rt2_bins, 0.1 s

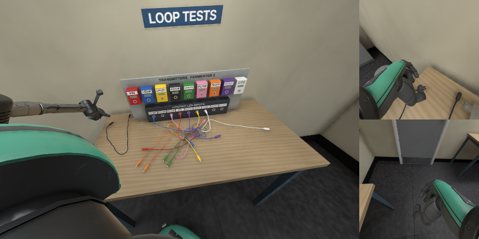R 420 -418 177, 38 26 -89, 26 -95 -17, 10, tips 18 29 106, 18 65 108, 7 43 74, -10 40 66, -22 39 59. L 360 797 85, 52 8 -85, 17 -99 1, 12, tips 17 -28 107, 18 -66 108, 7 -43 74, -10 -40 66, -21 -39 59. Base. Head 32 37. Camera 107 46 556, 63 43 -65, 53 -85 -4

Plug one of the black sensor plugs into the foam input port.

0 128 128 128 128 128 128 229 128 128 128 128 128 128 128 128 128 128 128 128 128 128 128 129 128 119 129 128 127 223 128 128 128 128 128 128 128 128 128 128 128 128 128 128 128 128 128 128 128 128
